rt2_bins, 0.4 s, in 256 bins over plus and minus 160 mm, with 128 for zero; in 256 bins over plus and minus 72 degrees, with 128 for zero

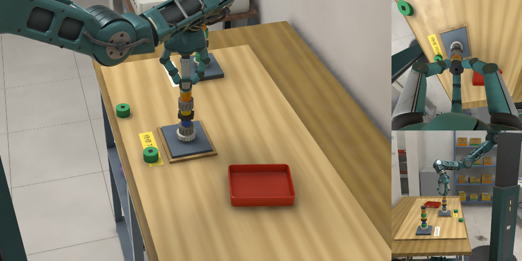R 88 519 192, 0 1 -100, 97 23 0, 24, tips 0 -21 151, 17 10 151, -18 10 152. Base. Camera 878 -333 962, -52 59 -62, 75 67 0

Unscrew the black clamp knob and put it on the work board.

0 128 128 128 128 128 129 205 128 119 130 139 134 132 118 134 132 128 128 128
